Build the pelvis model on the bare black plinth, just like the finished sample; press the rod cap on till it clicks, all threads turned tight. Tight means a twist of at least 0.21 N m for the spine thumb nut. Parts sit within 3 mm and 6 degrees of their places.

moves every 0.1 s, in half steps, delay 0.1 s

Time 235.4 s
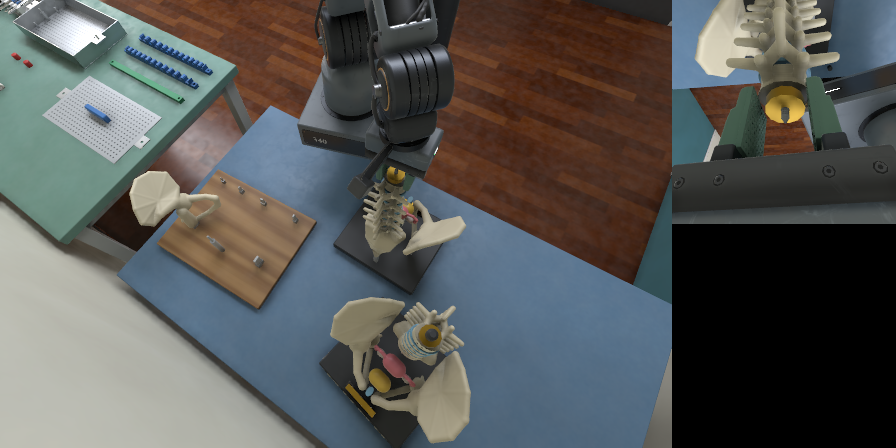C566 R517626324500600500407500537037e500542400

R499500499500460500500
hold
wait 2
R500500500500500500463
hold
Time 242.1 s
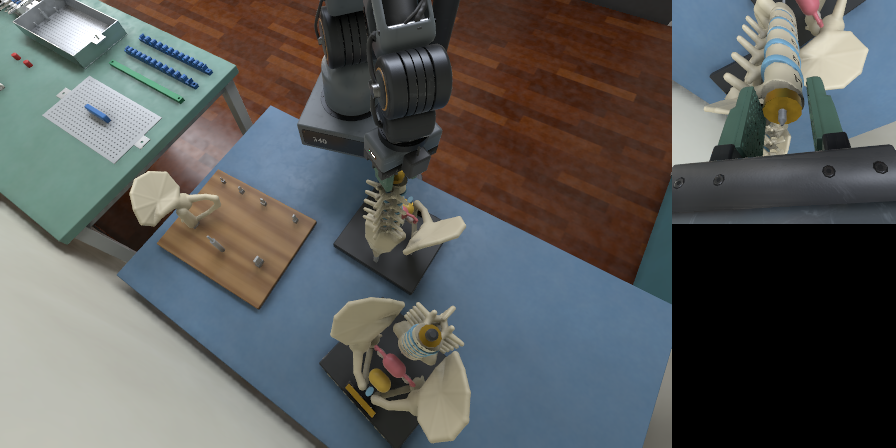C566 R517626325500600500583500556038e499542400

R500500500501390501500
R500498500501390501500
R500500500500392500500
R500500500500394500500
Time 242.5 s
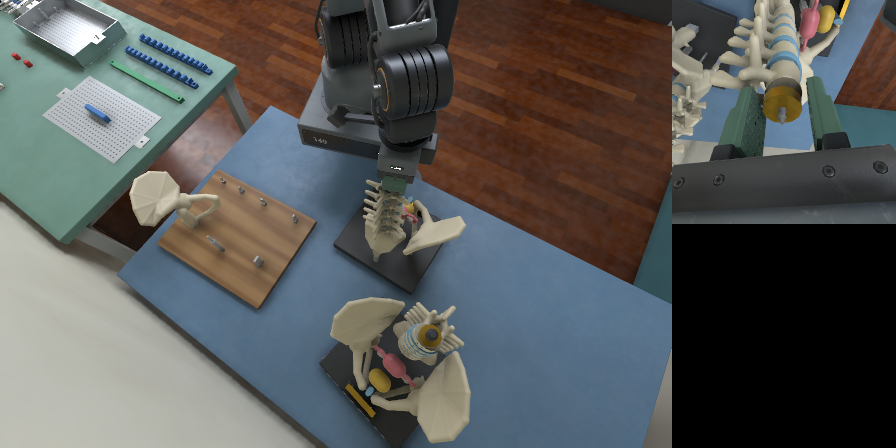C566 R517626324500600500515500599038e500542400

R500500500500392500500
R500500500500392500500
R500500500500392500500
R500500500500390500500
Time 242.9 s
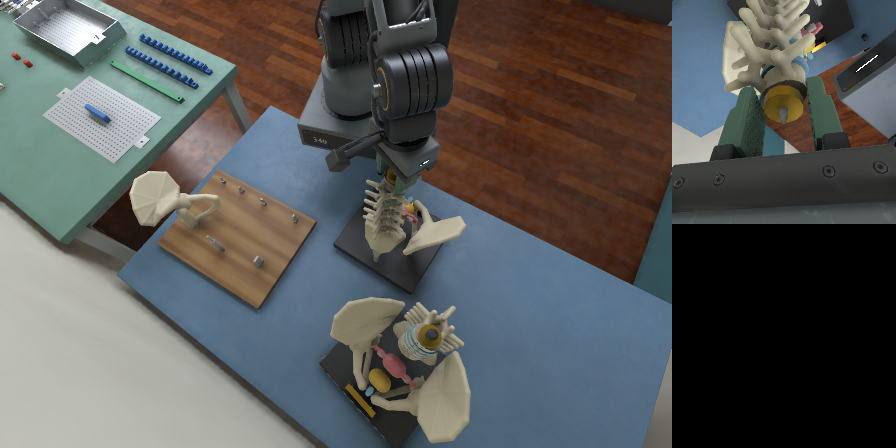C566 R517626324500600500438500578038e499542400

R500500500503392500500
R500500500501400501500
R499500499500438500500
R499498501500476500500
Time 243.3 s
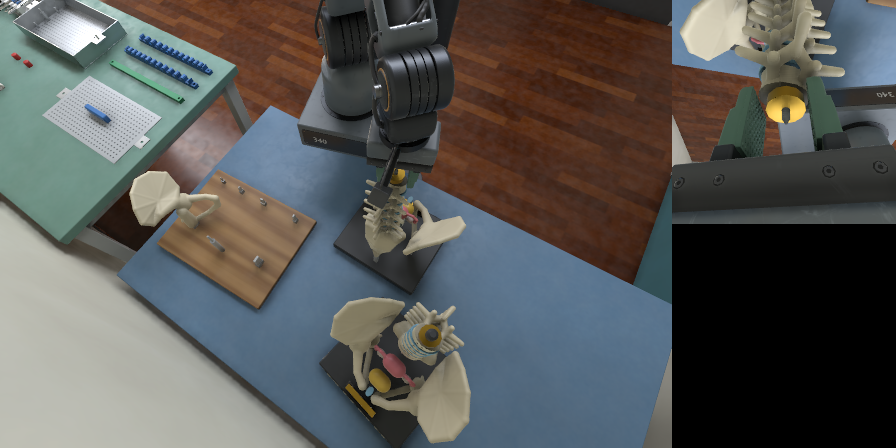C566 R517626324500600500401500514038e500542400

hold
R500500500
R500500500500502500463
hold
R500500500
